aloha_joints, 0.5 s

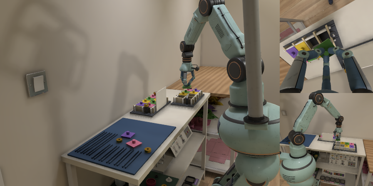R joints 42 28 104 7 44 -81, 354 -329 149, 0 0 -100, 83 56 0, 10, tips 0 -14 145, 12 6 146, -11 6 146. Torso joints 286. Base. Camera -110 1157 537, 47 -84 -28, -88 -48 -4
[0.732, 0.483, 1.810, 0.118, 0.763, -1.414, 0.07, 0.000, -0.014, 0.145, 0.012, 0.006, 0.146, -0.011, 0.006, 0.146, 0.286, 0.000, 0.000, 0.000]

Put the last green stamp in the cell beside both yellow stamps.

[0.825, 0.631, 1.716, 0.124, 0.711, -1.426, 0.00, 0.000, -0.001, 0.139, -0.007, -0.004, 0.134, 0.007, -0.004, 0.134, 0.286, 0.000, 0.000, 0.000]
